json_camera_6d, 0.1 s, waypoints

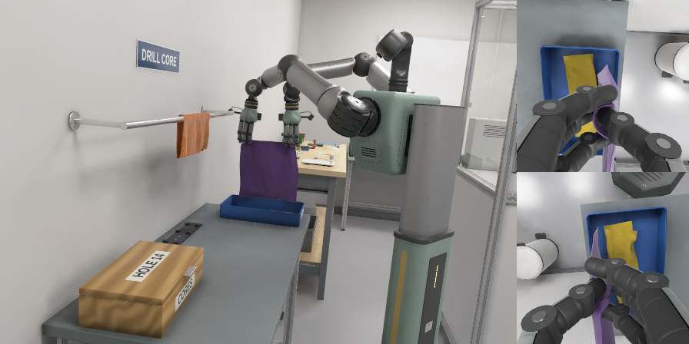R 147 -123 1969, 2 98 17, -20 17 -96, 0, tips 0 -6 145, 23 -6 143, 0 9 150, -23 -3 144. L -58 -139 2009, -17 97 19, 22 -15 97, 0, tips 0 4 144, 23 3 144, 0 -11 149, -23 7 143. Base. Camera 534, 7 -98 -17
{"right": {"position": [0.147, -0.123, 1.969], "rotation": [0.979, 0.018, -0.204, -0.204, 0.173, -0.964], "gripper": 0.000, "thumb": [0.000, -0.006, 0.145], "index": [0.023, -0.006, 0.143], "middle": [0.000, 0.009, 0.150], "ring": [-0.023, -0.003, 0.144]}, "left": {"position": [-0.058, -0.139, 2.009], "rotation": [-0.962, -0.202, 0.185, 0.217, -0.148, 0.965], "gripper": 0.000, "thumb": [0.000, 0.004, 0.144], "index": [0.023, 0.003, 0.144], "middle": [0.000, -0.011, 0.149], "ring": [-0.023, 0.007, 0.143]}, "base": [0.000, 0.000, 0.000]}

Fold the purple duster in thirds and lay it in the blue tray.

{"right": {"position": [0.146, -0.115, 1.968], "rotation": [0.976, 0.023, -0.215, -0.216, 0.158, -0.964], "gripper": 0.000, "thumb": [0.000, 0.006, 0.139], "index": [0.023, -0.006, 0.144], "middle": [0.000, -0.006, 0.144], "ring": [-0.023, -0.004, 0.144]}, "left": {"position": [-0.060, -0.124, 2.008], "rotation": [-0.962, -0.202, 0.181, 0.215, -0.157, 0.964], "gripper": 0.000, "thumb": [0.000, -0.008, 0.139], "index": [0.023, 0.003, 0.144], "middle": [0.000, 0.003, 0.143], "ring": [-0.023, 0.007, 0.143]}, "base": [0.000, 0.000, -0.001]}
